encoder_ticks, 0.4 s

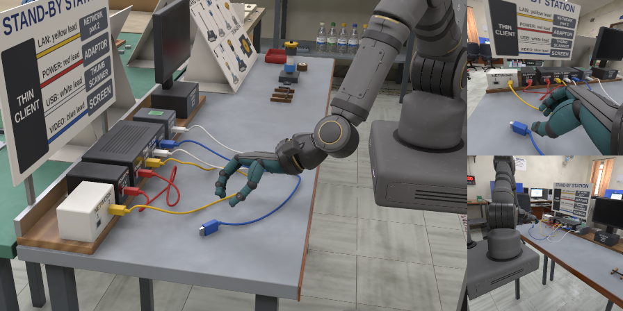R joints -62 34 -7 113 84 -44 12, 447 333 57, 50 46 -74, 76 -65 11, 22, tips 13 22 105, 18 57 106, 4 56 105. Torso joints 516. Base. Camera 301 1201 552, 14 -89 -43, -99 -16 2
1343,2429,1971,3338,3008,1552,2189,22,13,22,105,18,57,106,4,56,105,516,0,0,2048

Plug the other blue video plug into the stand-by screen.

1336,2455,1972,3321,3001,1535,2191,22,13,22,105,18,57,105,4,56,105,516,0,0,2048
